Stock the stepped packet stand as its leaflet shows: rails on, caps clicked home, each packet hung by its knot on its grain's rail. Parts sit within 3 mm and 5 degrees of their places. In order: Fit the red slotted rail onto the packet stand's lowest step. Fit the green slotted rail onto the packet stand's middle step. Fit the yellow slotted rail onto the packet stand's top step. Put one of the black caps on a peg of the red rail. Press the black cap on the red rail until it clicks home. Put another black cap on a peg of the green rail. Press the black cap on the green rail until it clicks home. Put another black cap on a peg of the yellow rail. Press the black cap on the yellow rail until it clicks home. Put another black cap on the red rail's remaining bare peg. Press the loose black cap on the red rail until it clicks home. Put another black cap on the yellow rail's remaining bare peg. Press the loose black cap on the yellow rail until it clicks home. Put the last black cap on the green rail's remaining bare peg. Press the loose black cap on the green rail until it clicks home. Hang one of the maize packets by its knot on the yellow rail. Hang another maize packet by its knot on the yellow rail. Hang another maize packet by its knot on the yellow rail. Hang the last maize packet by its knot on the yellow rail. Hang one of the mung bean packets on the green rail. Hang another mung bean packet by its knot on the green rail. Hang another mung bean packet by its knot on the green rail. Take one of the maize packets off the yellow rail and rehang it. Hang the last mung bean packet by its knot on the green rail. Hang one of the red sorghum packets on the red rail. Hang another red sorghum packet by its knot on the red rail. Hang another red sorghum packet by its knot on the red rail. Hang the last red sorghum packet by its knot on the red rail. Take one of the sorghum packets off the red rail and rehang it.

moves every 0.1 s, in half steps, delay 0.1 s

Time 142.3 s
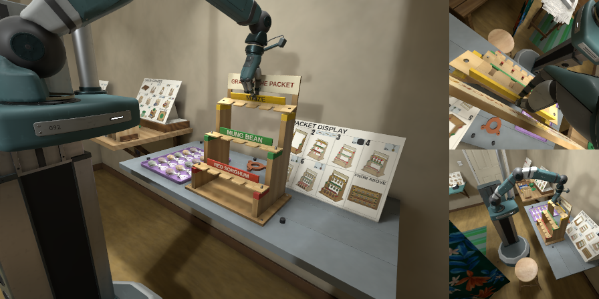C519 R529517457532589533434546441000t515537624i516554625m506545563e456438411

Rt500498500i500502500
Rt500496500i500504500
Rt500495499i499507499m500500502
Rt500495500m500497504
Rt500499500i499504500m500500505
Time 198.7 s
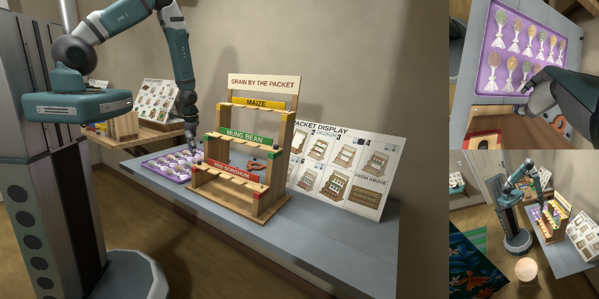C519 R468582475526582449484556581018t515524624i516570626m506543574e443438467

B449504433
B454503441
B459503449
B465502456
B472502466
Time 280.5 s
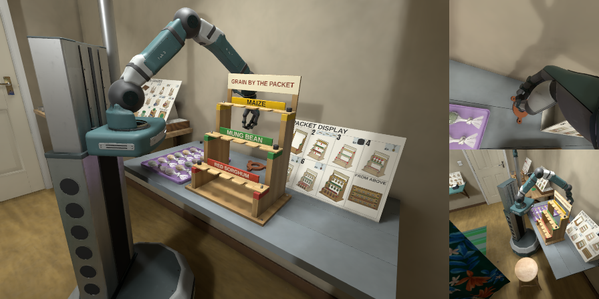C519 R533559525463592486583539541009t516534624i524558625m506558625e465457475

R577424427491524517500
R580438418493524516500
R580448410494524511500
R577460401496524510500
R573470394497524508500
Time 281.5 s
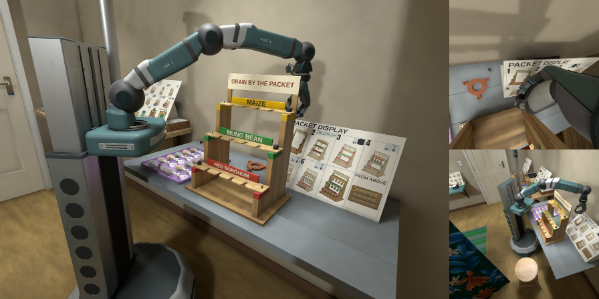C519 R570536473444583502583556499008t516535624i524558625m506557625e487472456

R533508374501524496500
R526510373500524494500
R519512371500522494500
R512514373500522492500
R504518373499522490500
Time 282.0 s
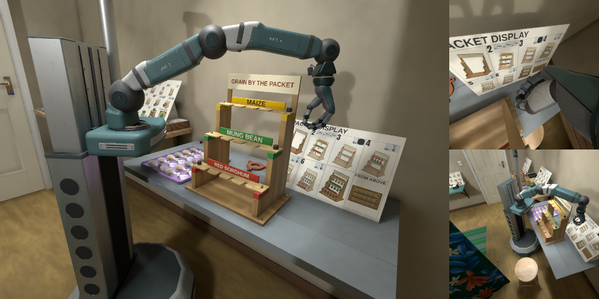C519 R577539439449585514582553480008t516535624i524558625m506557625e490476440

R495520373499520487500
R488526371497520486500
R480530374496520484500
R472534378496518484500
R464538381494518483500
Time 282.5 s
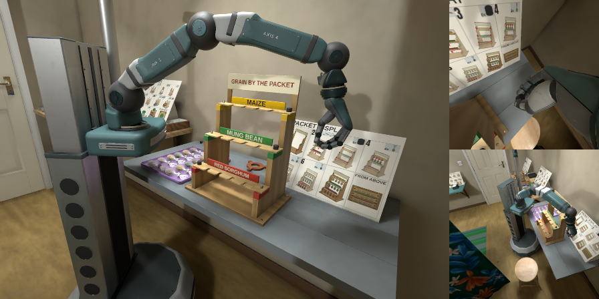C519 R574546405463591521583542463008t516535624i524558625m506557625e485471426

R455542384493518482500
R451544388490516482500
R447548392490514482500
R441552395489514483500
R436550398487514482500
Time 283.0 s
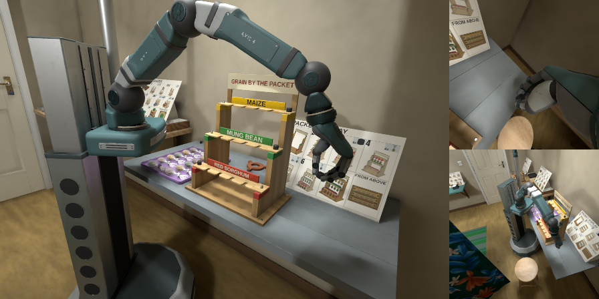C519 R562559375482597518581525447008t516535624i524558625m506557625e475464415

R431550399486514483500t500515495i499493498
R428548405485514484500
R428546416486512486500
R434538430486510489500
R448526447489508491500
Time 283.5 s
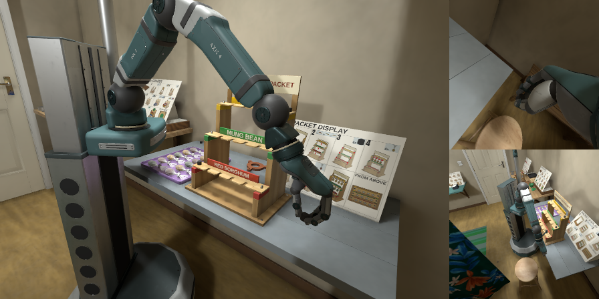C519 R544572350498600507576506435008t515535624i524558625m506557625e467462405

R465516467492506494500
R482508484
hold
hold
hold
B498500503
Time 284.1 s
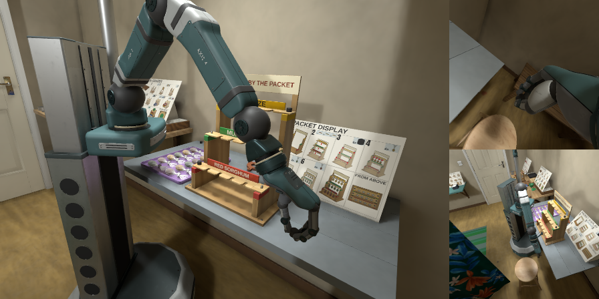C519 R538575344502600502574500432008t515535624i524558625m506557625e465462402

B490500514
B477499531
R499496501 B465499548
R497496503 B457498557
R500500503500500500500 B454497562
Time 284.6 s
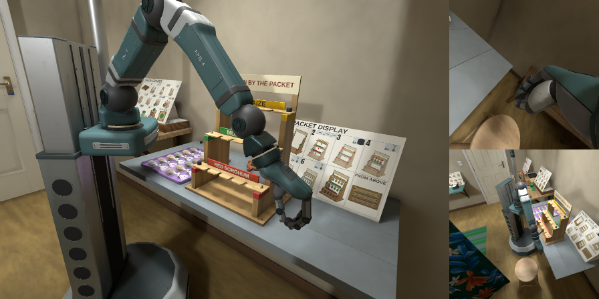C519 R537575356501600502579500439008t515535624i524558625m506557625e459462407

R501500501 B455497561
B462498550
B472499536
R501502499 B485500519
R501502499 B495500512
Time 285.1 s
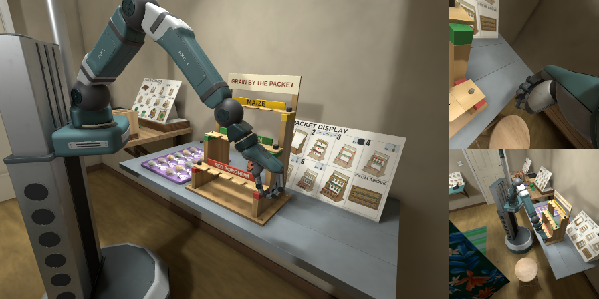C519 R530575383501600502590500456008t515535624i524558625m506557625e444462418

B497500521
B494500537
R499498501 B492499545
B493499541
B496500525
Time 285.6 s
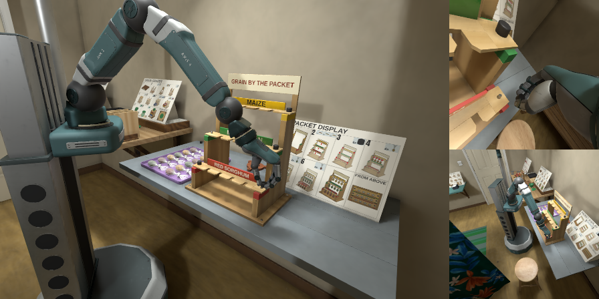C519 R532575399501600502594500466008t515535624i524558625m506557625e442462424

hold
R500500497
hold
hold
hold
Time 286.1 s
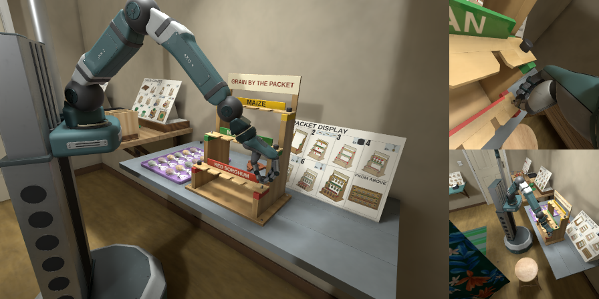C519 R533575405500600502595500470008t515535624i524558625m506557625e442462427

R499512501501502499500
R497524503504504499500
R500524503
R501518501
R500512500
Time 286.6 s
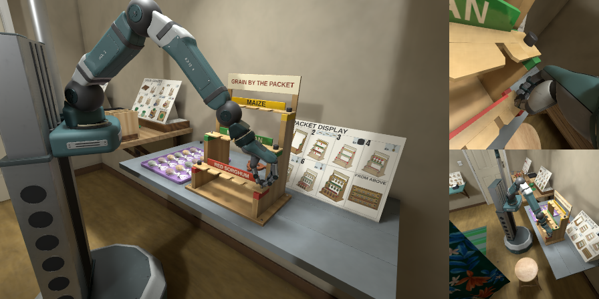C519 R533579406501600504595500468008t515535624i524558625m506557625e443464426

hold
hold
hold
R500500500500500500500t500507498i499496499m500496499
R500502500t500501500i500499500m500499500
Rt500498500i500502500m500502500
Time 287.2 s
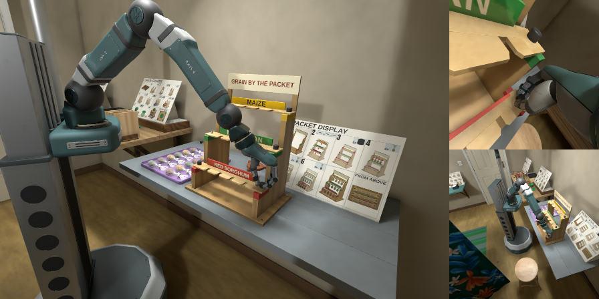C519 R533580406501600504595500468009t515534624i524558626m506558625e444465426

Rt500496500i500504500m500504500
R501490499t500496500i500505500m500504500
R500478497t500497500m500503500
R492476497t500499500i500503500m500503500
R484482498t500499500
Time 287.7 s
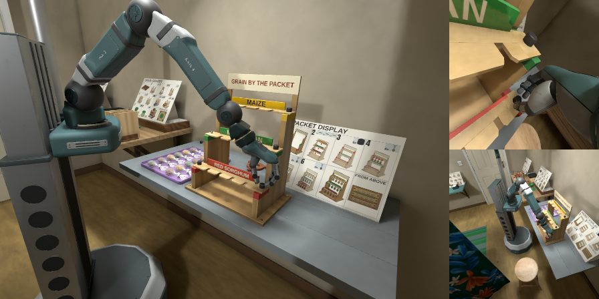C519 R533577405501600504595500468018t515530624i524563626m506562625e443464426

R482492498
R480504497500502500500
R489512497
R496518499
R500520500
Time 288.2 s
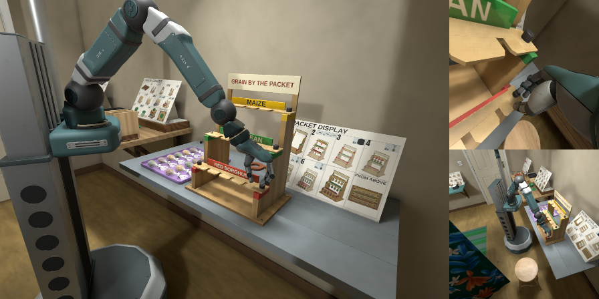C519 R529577405502600504594500467020t515529624i524564625m506564625e441461426

R497524500
R497524500i500502500
Ri500503501
hold
Ri500504502
R494520500i500505502
R494512500
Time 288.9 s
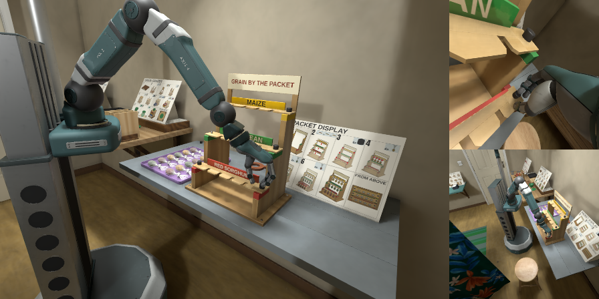C519 R529578405503600503594498467019t515529624i524562624m506564625e441462426

R494502500i500505502
R496494499i500505502
R499486499
R500470497i501501500
R500452497499500499500t500505500i501492499m500495500
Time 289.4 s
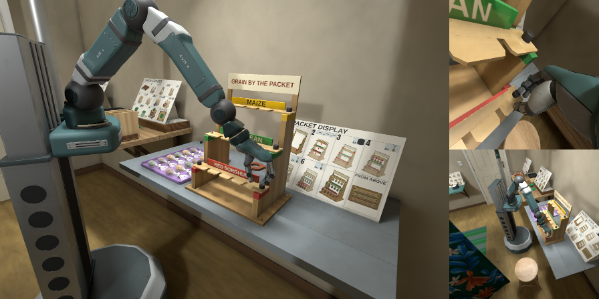C519 R529576405501600504594500467022t515529624i523568626m506564625e440461427

R496428496494498491500i500491499
R490406496492496483500
R486390500487496476500t500504500i500494500m500495500
R486382508487494473500t500503500i500494500m500495500
R490382524486490474500t500504500i500494500m500495500
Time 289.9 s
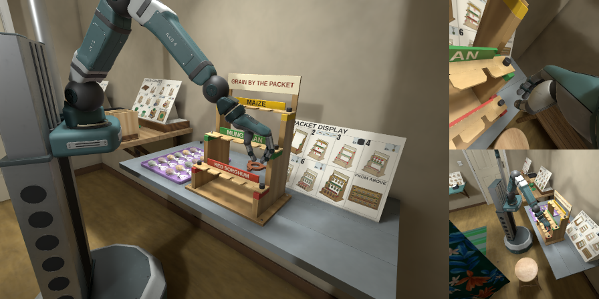C519 R527555404513599497594486470010t515534624i524559626m506559625e427450430

R494384540487488476500t500504500i500493500m500495500
R498390552489486477500t500504500m500495500
R502394562489484480500t500504500
R507398569489482483500t500504500
R508402576490480484500t500501499i499498499m500499499
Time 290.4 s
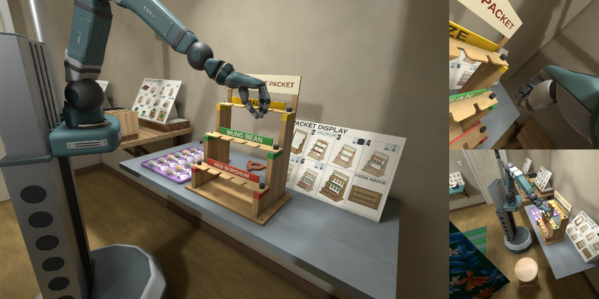C519 R527523415536592489591462484000t516540624i524551626m506551626e407439438

R508408585492480483500t500507498i499496498m500496498
R505412591493480484500t501513495i498493497m500493497
R505418596493478487500t500506498i499497499m500497499
R508426602493476487500t500502500i499499500m500499500
R508438610493476487500t500502499
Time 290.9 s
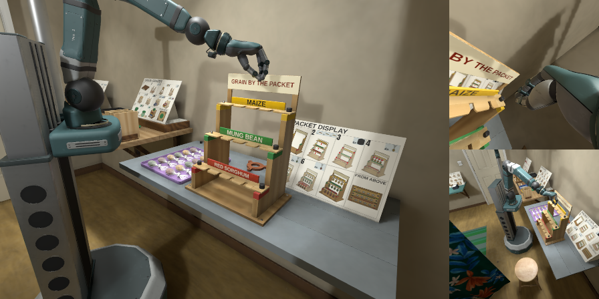C519 R529498437551585489586449505000t515542624i524550625m506549625e395436443

R508450616493474490500t500502499
R505470622493474493500m500499499
R504490626494474494500
R501512629494474494500i500498499
R496530627494474497500
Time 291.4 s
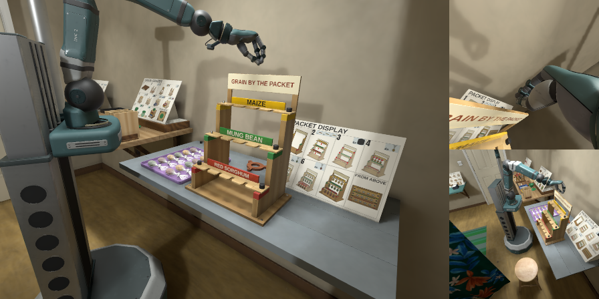C519 R532486468560580496577443528000t515541624i523550626m506550625e395436446

R492548623496476499500
R487562617496476499500
R481570612494478500500
R475574606494478500500
R470578603494478500500
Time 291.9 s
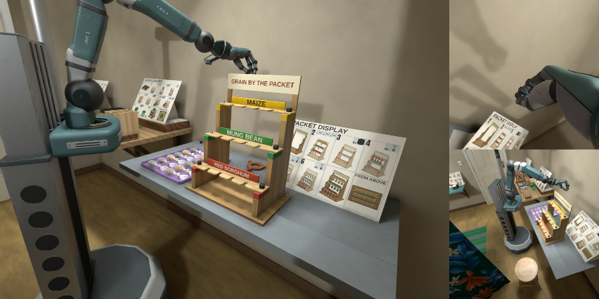C519 R530499499561579505568444548000t515541624i524550625m506550625e403438451

R464582600496480501500
R460584596496480501500
R456582592494480500500
R450582589494480500500
R447582589496480501500
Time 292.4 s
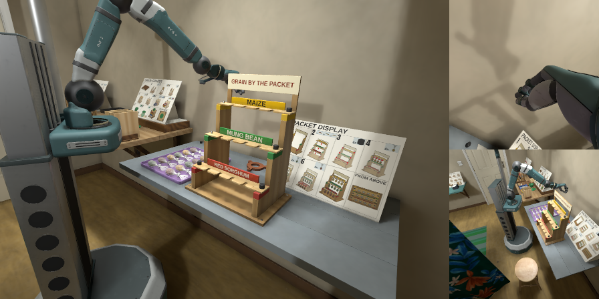C519 R520521525560579512557448563000t515541624i524550625m506550625e412443461

R444582586496480501500
R442582583496480501500
R440580582496480501500
R439580580494480500500
R439580580496480499500
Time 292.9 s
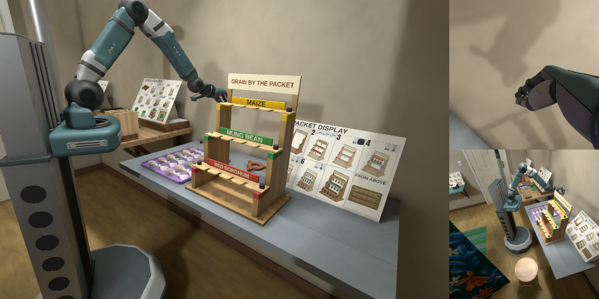C519 R506543548556581519545451575000t515541624i524550625m506550625e419450475

R436578580496480499500
R434580579494480500500
R433580577496480501500
R430580575496482501500
R429580573496480499500
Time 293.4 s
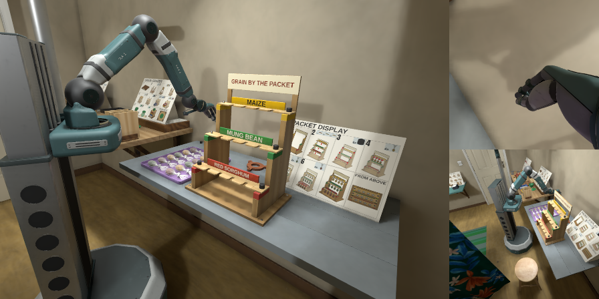C519 R489565569553582524530456584000t515541624i524550625m506550625e422462491

R429582570496480499500
R429582567496482499500
R430576560496482499500
R435568551497484500500
R447554538497488500500
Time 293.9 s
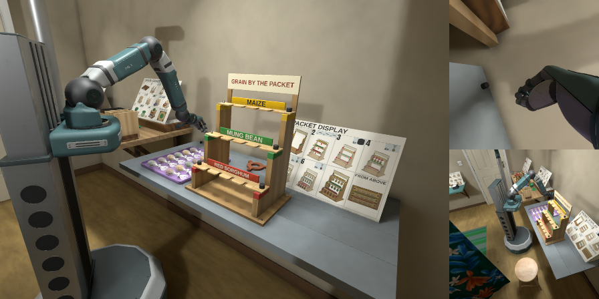C519 R471587588549582529514459590000t515541624i524550625m506550625e421479507

R463536525497492500500
R479516513
R491504503
hold
hold
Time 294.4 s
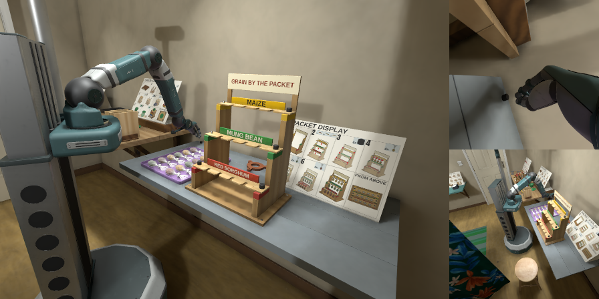C519 R463596594547583531509461592000t515541624i524550625m506550625e418485512

hold
hold
R499500501
R499500501500500500500
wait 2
R499498499500496492500
R497498500500492483500
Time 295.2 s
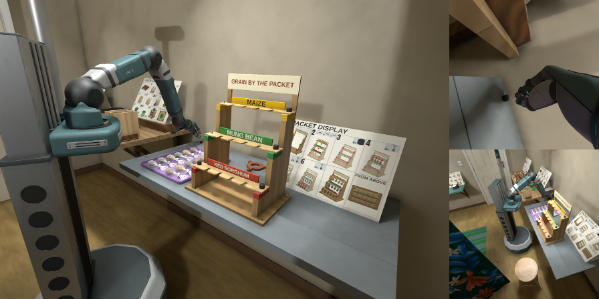C519 R463596594547583531509461592000t515541624i524550625m506550625e418485512

R497504503499490479500
R501508504499492479500
R510520513503496486500
R518532521506500494500
R521530524506502497500
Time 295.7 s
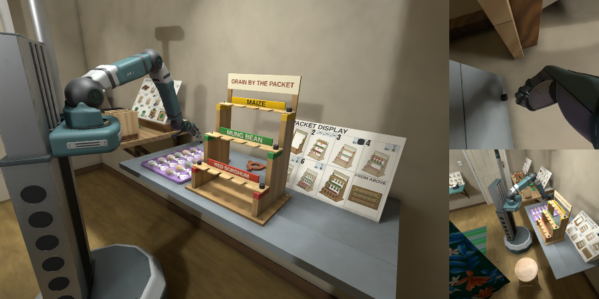C519 R464597596558574534496461592000t515541624i524550625m506550625e418490514

R518520521504502499500
R510516513
R503514506503500500500
R500510500
R497504497500500500500
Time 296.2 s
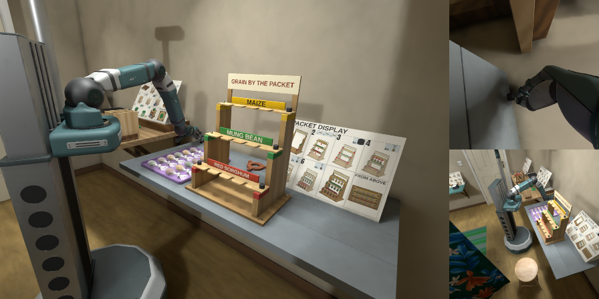C519 R468603600559572536496457590000t515541624i524550625m506550625e420499516

R490504487496498501500
R480502477493498501500
R475502472493498501500
R479500473493498501500
R487486484
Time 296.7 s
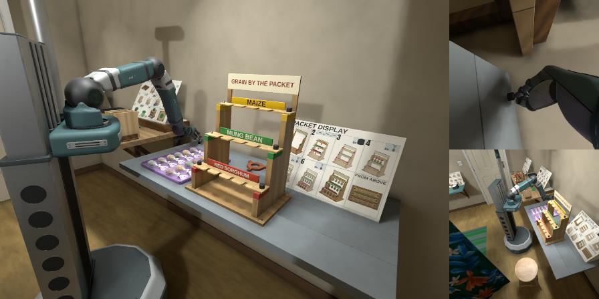C519 R464603597558573535495460591000t515541624i524551625m506550625e419495516

R496470493
R500460497
R501464499
R500478500
R500492500
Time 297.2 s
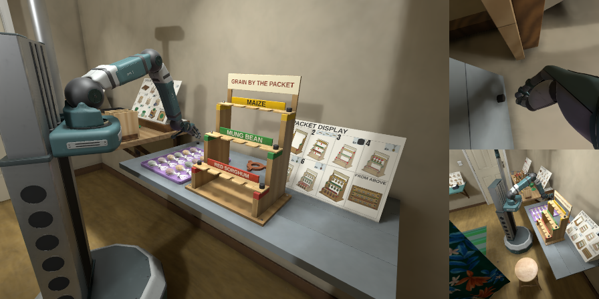C519 R462596594558574534495462592000t515541624i524550625m506550625e418488513

hold
hold
R499500501497504511500
R494502503496508524500t500498500i500503500m500504500
R490500507493514538500t500489501i500511501m500513501
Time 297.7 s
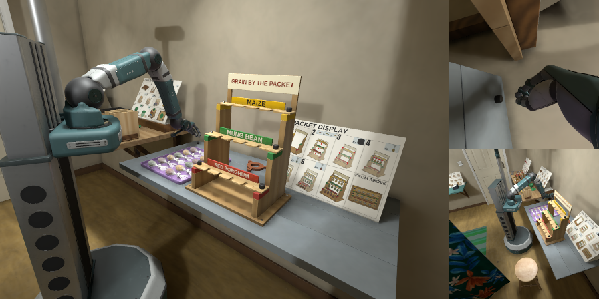C519 R462595595555577533497462593000t515541624i524550625m506550625e418486513

R487498510490522549500t500484501i500518501m500515501
R489496511486528559500t500485501i500513500m500516501
R491496511483536562500t500491500i500511499m500510500
R506490509483538556500
R518488502484538547500
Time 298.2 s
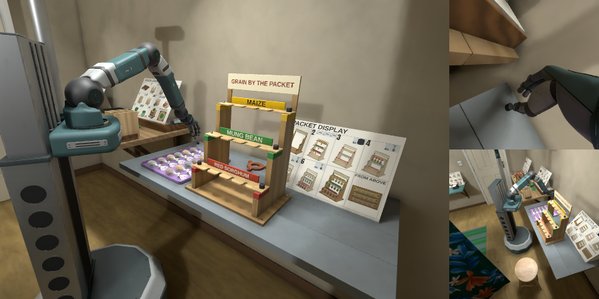C519 R458596596519597515533479592027t515525625i524566625m506568626e417482511

R524488496489530531500
R523488494491520520500
R514492497496512510500
hold
hold
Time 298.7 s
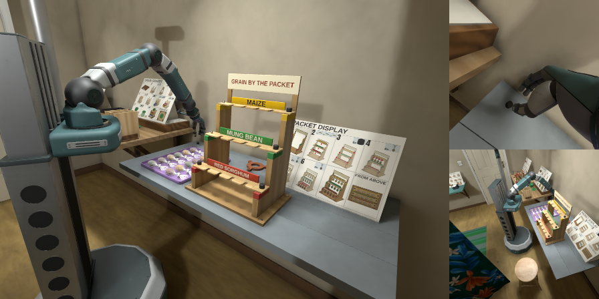C519 R462593596493600504558500581031t515524624i524570625m506570626e419483510

hold
hold
hold
R501500499
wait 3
R499516501t500503499m500499499
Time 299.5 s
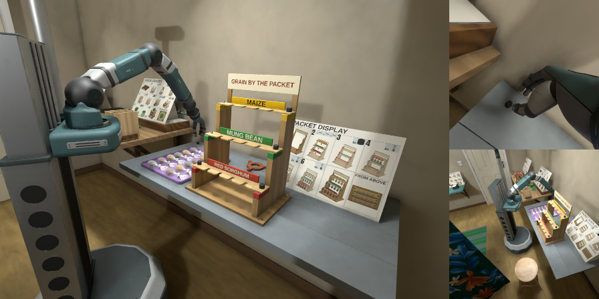C519 R462593596494600504558500581031t515524624i524570625m506570626e419483510

R499532501t500508499i499497500m500496499
R497546503t501514497i499494499m500493498
R497552503
R499546501t500501501i500497501m500497501
R499532501t499497502i501498501m500498501
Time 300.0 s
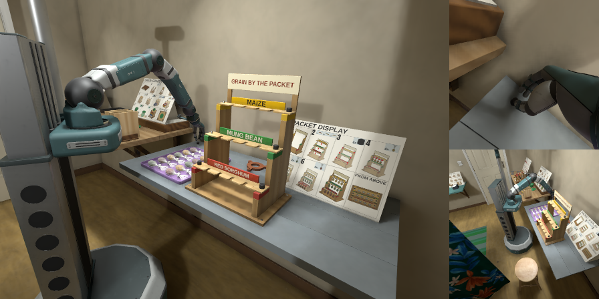C519 R462603596493600504558500582014t516536622i523565624m506564624e420489513

R500516500i501498501m500498501
R499512499500500500500t499494501i500495500m500496500
Ri500495500m500496500
R500512497i500494500m500496500
Ri500494500m500501500
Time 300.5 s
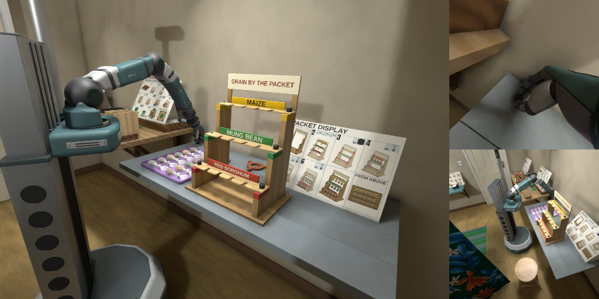C519 R461606596493600505558500582014t515531624i524561626m506560625e421492514

Ri500494500
Ri500494499
Rt501505500i499498499m500497500
R500496500t501510498i499498498m500495499
R500480500
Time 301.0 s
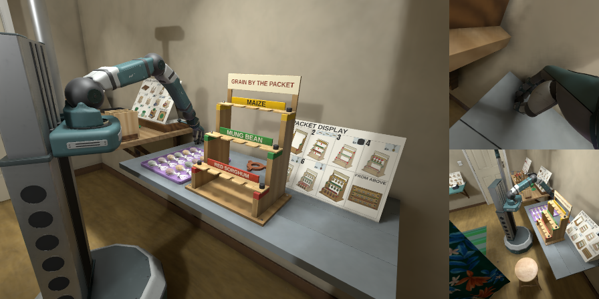C519 R462607596493600505558500582014t515528624i524554626m507560625e421492514

R501460496t501509498i499495499m500496499
R506442472497506503500t501509497i499493498m499495498
R512430443496512507500t501511497i498492498m499494498
R512434415494518511500t501512496
R512444395493522513500t502514496i498492497m500494497
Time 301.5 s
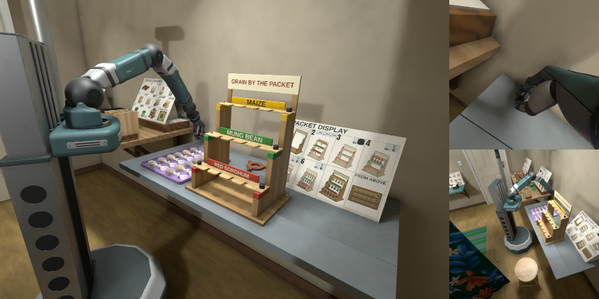C519 R463595590491600504561502579010t515531624i524555626m506557625e420481509

R512448384493524513500t502516496m500493497
R512450381493524513500t502516495i498491496
R512450381491524511500
R509450381491524511500
R509448381491524511500
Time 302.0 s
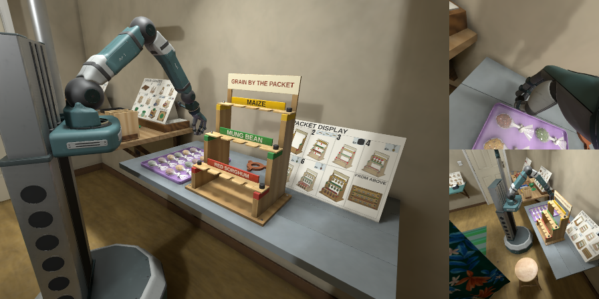C519 R465581560481598502576513563009t515532624i524554625m506557625e419460491

R511446380493524510500
R509446381493526510500
R509448381493526510500
R508448380493526510500
R506448378493526510500
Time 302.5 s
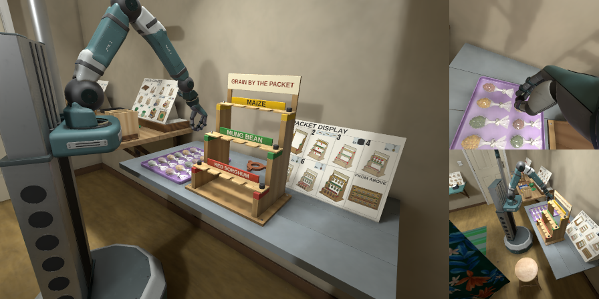C519 R466566529473596503587523543009t515532624i524555625m506557625e411445471

R505448377493526510500
R505448377493526510500
R504450376494526508500
R502452374494526508500
R504454373494528508500
